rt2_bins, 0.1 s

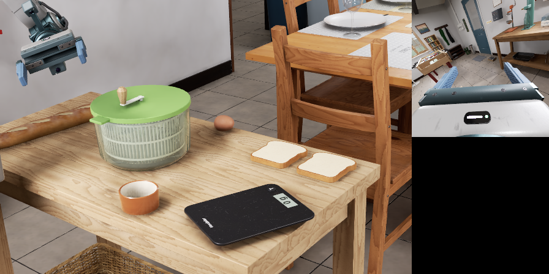R 341 261 314, 80 -60 -9, -60 -76 -26, 110. Camera 1407 -513 689, -61 69 -39, 76 64 -6

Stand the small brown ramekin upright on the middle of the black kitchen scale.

0 133 131 121 122 140 144 0
